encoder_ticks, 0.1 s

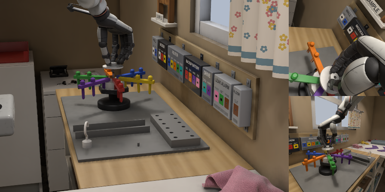R joints 9 -2 115 24 55 -85, 566 39 198, 0 0 -100, 76 64 0, 17, tips 21 45 176, 30 82 179, 5 85 178, -17 78 173, -39 80 155. Torso joints 443. Base. Camera 243 -1760 583, 23 93 -28, 97 -24 0
2146,2030,3358,2321,2669,1077,17,21,45,176,30,82,179,5,85,178,-17,78,173,-39,80,155,443,0,0,2048

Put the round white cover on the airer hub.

2147,2031,3357,2321,2670,1076,2,22,56,174,30,75,176,6,82,177,-17,78,173,-39,81,155,443,0,0,2048
